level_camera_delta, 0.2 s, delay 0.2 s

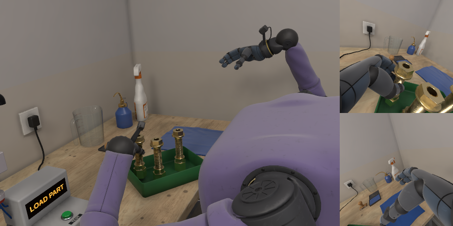R 202 215 1121, -81 53 -25, -29 1 96, 83, tips 17 -11 104, 26 92 107, 7 92 107. L -130 422 894, 49 59 65, 80 0 -61, 16, tips 16 -24 105, 26 -56 106, 7 -56 106. Camera 532, -2 32 95, 100 6 0

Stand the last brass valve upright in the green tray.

R500500500500500500500 L499511499500500500485t505471487i500520490m500512495
